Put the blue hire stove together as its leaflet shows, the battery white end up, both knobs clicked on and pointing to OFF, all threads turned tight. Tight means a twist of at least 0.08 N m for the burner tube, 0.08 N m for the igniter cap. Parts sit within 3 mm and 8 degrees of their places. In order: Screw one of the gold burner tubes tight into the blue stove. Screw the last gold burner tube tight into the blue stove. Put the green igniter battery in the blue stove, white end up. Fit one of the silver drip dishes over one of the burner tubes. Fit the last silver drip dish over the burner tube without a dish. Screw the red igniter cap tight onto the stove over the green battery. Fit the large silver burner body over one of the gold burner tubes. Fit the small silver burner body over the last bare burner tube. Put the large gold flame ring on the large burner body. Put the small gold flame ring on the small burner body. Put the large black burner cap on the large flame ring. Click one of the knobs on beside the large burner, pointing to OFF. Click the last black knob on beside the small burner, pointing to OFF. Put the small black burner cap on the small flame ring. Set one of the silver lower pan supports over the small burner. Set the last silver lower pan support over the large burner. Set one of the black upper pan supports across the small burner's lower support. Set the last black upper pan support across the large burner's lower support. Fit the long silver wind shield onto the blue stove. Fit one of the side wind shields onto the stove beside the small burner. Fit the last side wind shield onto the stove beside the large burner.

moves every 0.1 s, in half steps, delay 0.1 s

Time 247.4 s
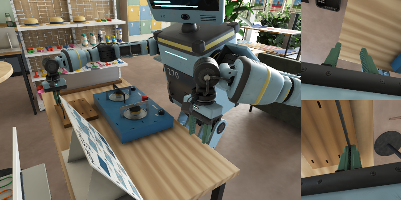C528 R375638505500600500417500445004e440577547 L541602383500600500443500582046e616562377

hold
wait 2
R500474500
R500446500
R502424499
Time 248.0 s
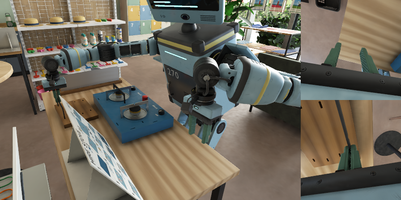C528 R375633505500600500417500445004e440575548 L541602383500600500443500582046e616562377

R502414499e497452503
R500408500e500448496
R504410498e502452495
R516412496
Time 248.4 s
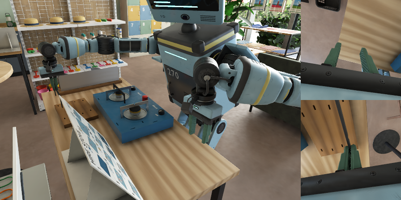C528 R376613504500600500417500445004e440564548 L541602383500600500443500582046e616563377

R532418493
R554434489
R574454485499502498500
R587474481
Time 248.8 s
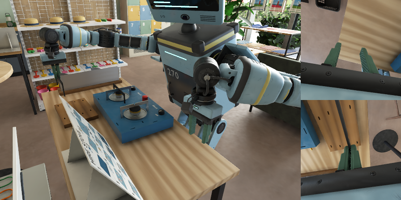C528 R387599502499600500416499445004e439558558 L541602383500600500443500582046e616563377

R597490479
R603500477499502498500e500500543
R607502477
R607500477
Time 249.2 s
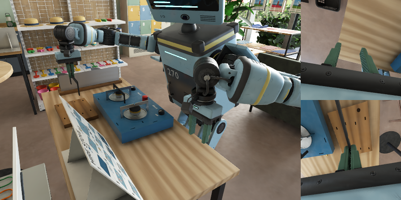C528 R409597498499600500416499446004e439558568 L541602383500600500443500582046e616563377

R605502476500502496500
R603500477
R605500476499502498500e501494497
R607502476499502498500e500492489
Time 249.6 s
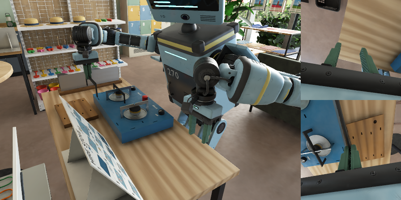C528 R432597493500600500415500447004e439558569 L541602383500600500443500582046e616563377

R605500476499502498500e500494478
R605502476499502498500e500494474
R605498476499502498500
R605502476
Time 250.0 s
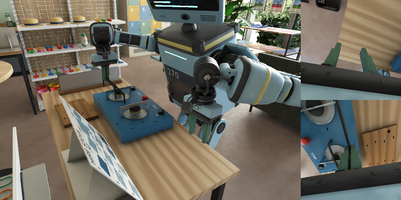C528 R455597488500600500414500449004e439556563 L541602383500600500443500582046e616562377

R607502476499502498500
R599514479
R587530481499502498500
R559556486e501520465
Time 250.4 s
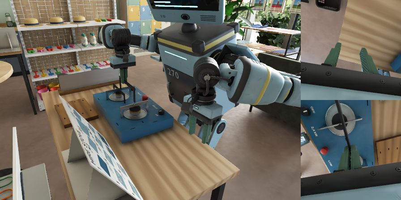C528 R476601484500600500413500450004e440556552 L541602383500600500443500582046e616562377

R529576492e499530481
R510578498
R502568499
R498550501
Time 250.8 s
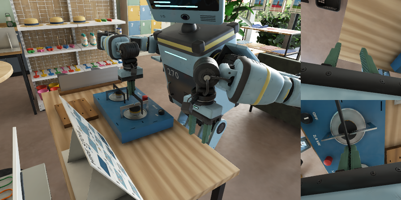C528 R480617483501600500413500450004e439564549 L541602383500600500443500582046e616563377

R500530500
R500514500
hold
hold
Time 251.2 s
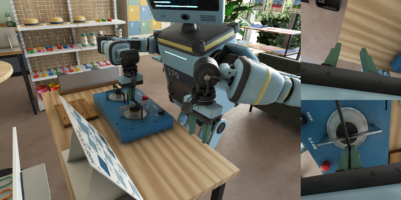C528 R480621483501600499413500450004e439566549 L541602383500600500443500582046e616563377

R500504506494500496500
R501508513491500493500
R500510511492500497500
R500512504
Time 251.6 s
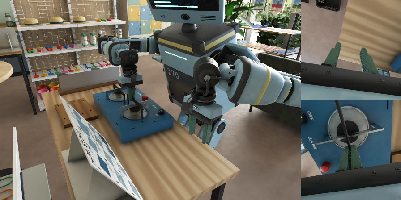C528 R480623485503600495413500450004e439568554 L541602383500600500443500582046e616563377

R502516499500500500500
R502518499
R500516500503500501500
R500512500
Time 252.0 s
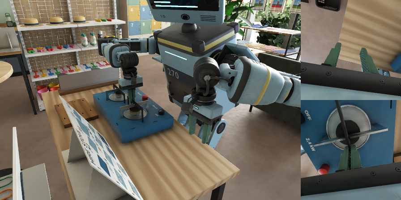C528 R481626484503600495413500450004e439570553 L541602383500600500443500582046e616563377

R501508497505500502500
R501506497506500504500
R501506497506500504500
hold
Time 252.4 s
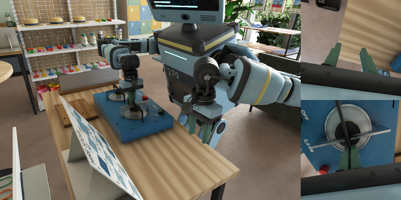C528 R481628484501600499413500450004e439570550 L541602383500600500443500582046e616563377

R500504500
R500504500500500500500
hold
hold
R500504500500500500527
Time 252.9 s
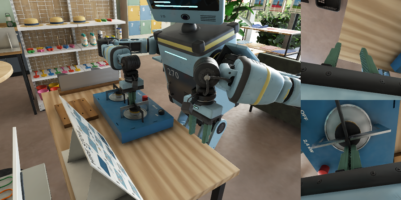C528 R481628484500600500413500450004e439570549 L541602383500600500443500582046e616563377

hold
R500502500
hold
R501486502
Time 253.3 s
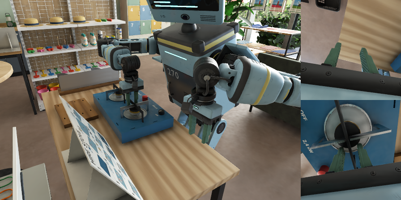C528 R481629484500600500413500450030e439571549 L541602383500600500443500582046e616563377

R500462500
R490450513500506500500
R472452537500514500500e495468552
R455466559500524500500e494476580
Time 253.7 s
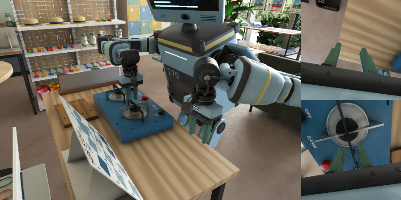C528 R478619488500600500411500455031e439565555 L541603383500600500443500582046e616562377

R445484572500530500500e497492598
R440498581500532500500e504504609
R437500582500534500500e511504612
R438502582502532499500e519504605
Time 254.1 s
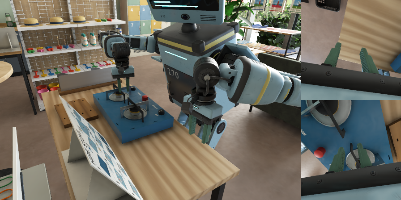C528 R465617505500600499403500478031e440565578 L541602383500600500443500582046e616563377

R440500581502532499500
R438498582500534500503
R438502582500534500500
R440502581500532500500
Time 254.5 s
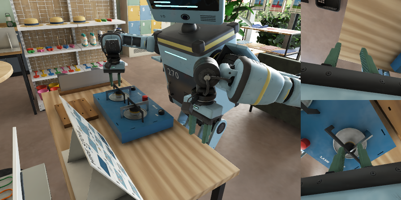C528 R452617522501600499400501503034e447566600 L541602383500600500443500582046e616563377

R438500582503534501500
R438500580503534501500
R437500582500532500500
R438500582500532500500
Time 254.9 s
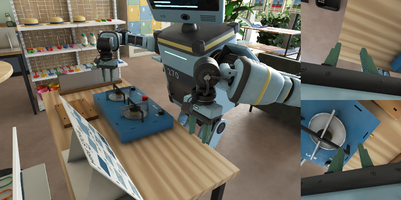C528 R438617540501600500404501528034e457568616 L541602383500600500443500582046e616563377

R438500582501534502500
R438500582501534502500
R438500582500534500500
R440500581500532500500
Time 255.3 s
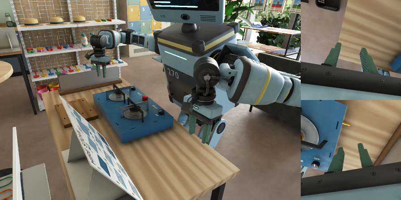C528 R425617558501600499414501552034e466569624 L541602383500600500443500582046e616563377

R440500581503532501500
R440500581503534501500
R438500582500534500500
R438500582500532500503
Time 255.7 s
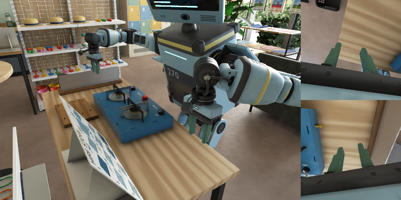C528 R411617576501600500430501572034e469569628 L541602383500600500443500582046e616563377

R439500579501532502500
R451500565501528502500
R465500547501520502500
R479500528501512502500
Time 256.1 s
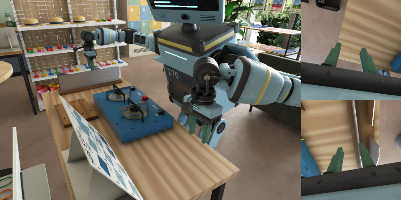C528 R401618591500600499446501584037e469569627 L541602383500600500443500582046e616563377

R491500510
hold
R500500500
hold
R498510501
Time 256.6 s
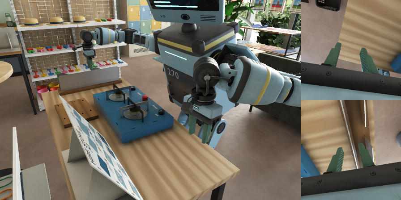C528 R399618592500600500448500586037e469569627 L541602383500600500443500582046e616563377

R494526500
R494540500
R497546499
R500546500
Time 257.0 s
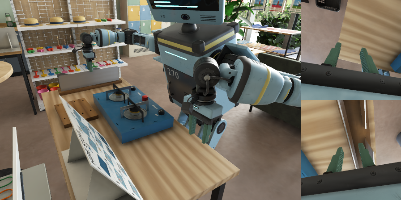C528 R398624593500600500448500586037e468570627 L541602383500600500443500582046e616563377

R500546500
R500544500500500500500
R499538498
R500524500
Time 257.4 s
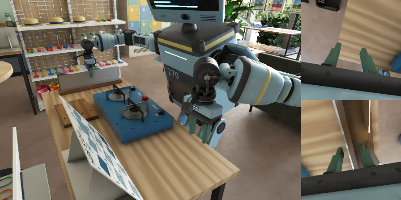C528 R399634593500600500448500585037e468572626 L541602383500600500443500582046e616563377

R500510500
hold
hold
R500500500500500500464
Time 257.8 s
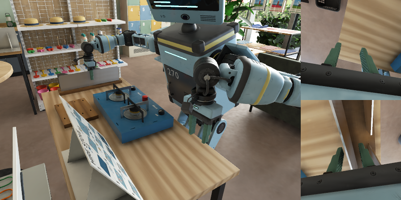C528 R399636592500600500448500586037e468572626 L541602383500600500443500582046e616563377

hold
hold
hold
hold
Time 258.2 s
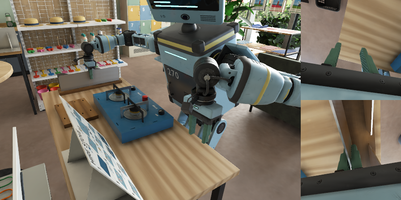C528 R399636592500600500448500586003e468572626 L541602383500600500443500582046e616563377

hold
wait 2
R500472500
R500442500
R503420490500496500500
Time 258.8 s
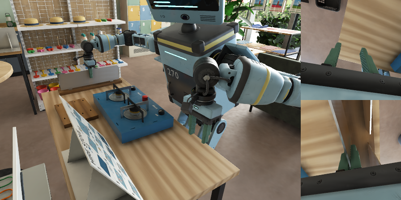C528 R398630593500600500448500586003e468571627 L541602383500600500443500582046e616563377

R510412477500490500500
R518422454500482500500
R526440431500472500500
R532466415500466500500
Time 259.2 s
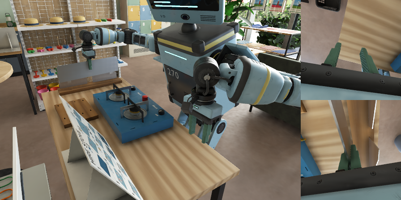C528 R402614583500600500437500577003e466569625 L541602383500600500443500582046e616563377

R534484410500464500500
R537494407499462498500
R537498407499462498500e474494474
R536500408500462500500
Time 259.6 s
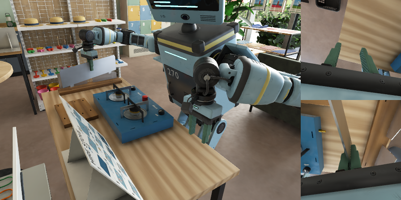C528 R410612563501600500417500556003e461569620 L541602383500600500443500582046e616563377

R536498408498464501500
R537498407499464498500
R537498407500462500500
R536498408500462500500
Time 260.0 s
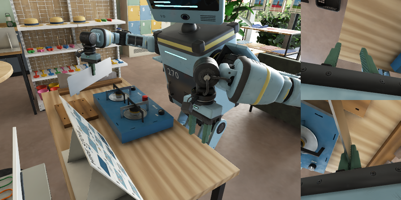C528 R418612542500600500405500530003e453569610 L541602383500600500443500582046e616562377

R537498407498462501500e465496441
R537498407498462501500e465494436
R536498408500464500500e466498434
R537500407499464498500e468502427
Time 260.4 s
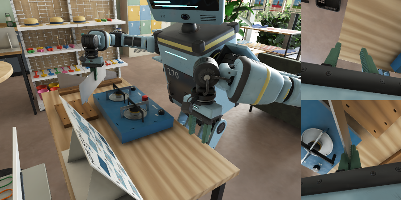C528 R426613522500600500400500501003e445569596 L541603383500600500443500582046e616563377

R537496407498462501500e473498423
R536496409500462500500e477498419
R536498409500462500500e480498415
R537498407498462501500e486498413
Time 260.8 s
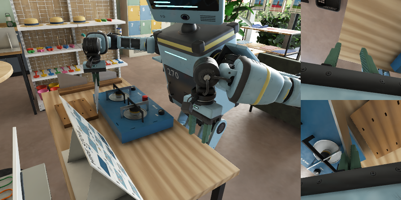C528 R434612501501600500404501472003e439569578 L541602383500600500443500582046e616563377

R535502412500466500500e491500415
R529506428500472500500e496500432
R520518449500480500500
R511520474498490501500
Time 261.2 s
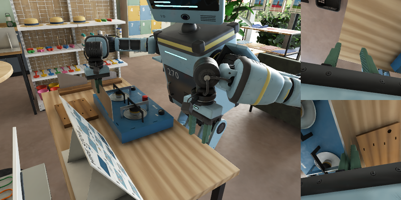C528 R441614485501600501413501451003e438569562 L541603383500600500443500582046e616563377

R503518492
R501512502
hold
hold
